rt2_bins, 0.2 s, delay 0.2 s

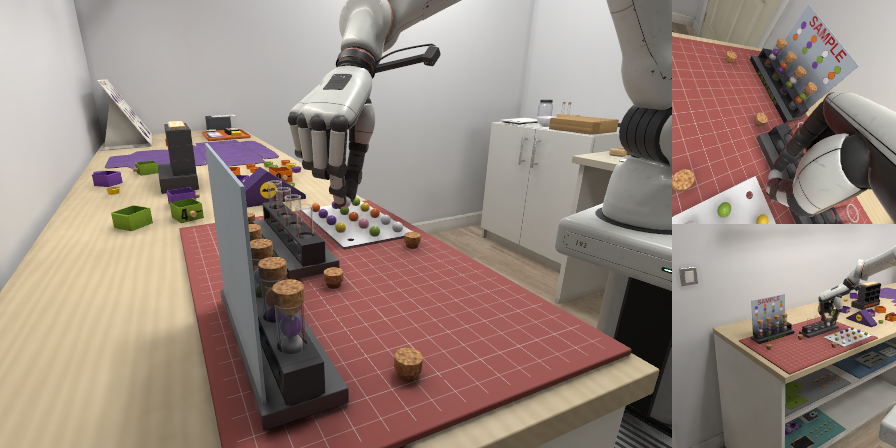R 649 -212 98, 3 1 -100, 89 45 3, 2, tips 21 47 177, 23 80 179, 9 62 93, -14 58 82, -31 59 74. Camera 1007 302 277, -52 -78 -35, -83 56 -2

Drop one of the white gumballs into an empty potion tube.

0 154 136 138 128 128 128 255 128 128 128 128 128 128 128 129 127 128 128 128 128 128 128
